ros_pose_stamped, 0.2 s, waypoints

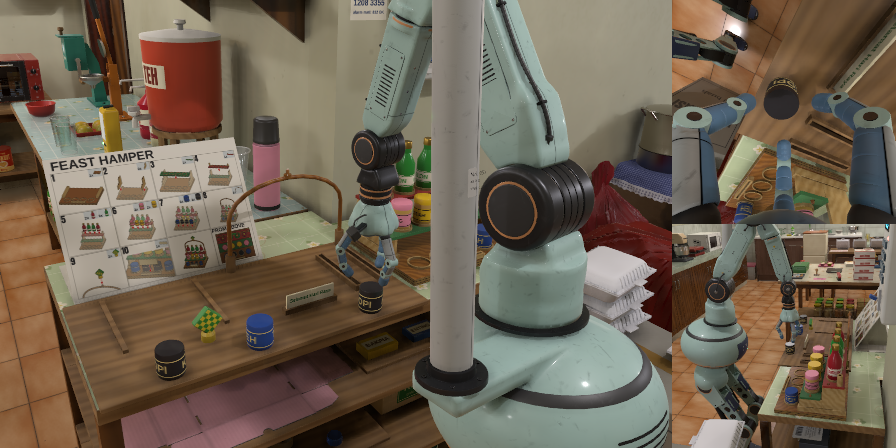R 302 27 98, 1 -1 -100, 100 -3 1, 66, tips 0 -41 147, 36 20 146, -36 20 147. Base. Camera -491 666 634, 75 -52 -40, -56 -83 3
pose: {position: {x: 0.3016, y: 0.0273, z: 0.0977}, orientation: {x: 0.717, y: 0.697, z: 0.001, w: 0.005}}
gripper: {position: 0.0663}
thumb: {thumb_x: 0.0000, thumb_y: -0.0412, thumb_z: 0.1466}
index: {index_x: 0.0357, index_y: 0.0203, index_z: 0.1461}
middle: {middle_x: -0.0357, middle_y: 0.0205, middle_z: 0.1470}
base: {forward: 0.0000, left: 0.0000, turn_left: 0.000}

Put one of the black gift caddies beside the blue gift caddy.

pose: {position: {x: 0.3021, y: 0.0274, z: 0.0973}, orientation: {x: 0.717, y: 0.697, z: 0.002, w: 0.004}}
gripper: {position: 0.0667}
thumb: {thumb_x: 0.0000, thumb_y: -0.0416, thumb_z: 0.1466}
index: {index_x: 0.0353, index_y: 0.0199, index_z: 0.1461}
middle: {middle_x: -0.0365, middle_y: 0.0208, middle_z: 0.1469}
base: {forward: -0.0002, left: 0.0002, turn_left: 0.000}
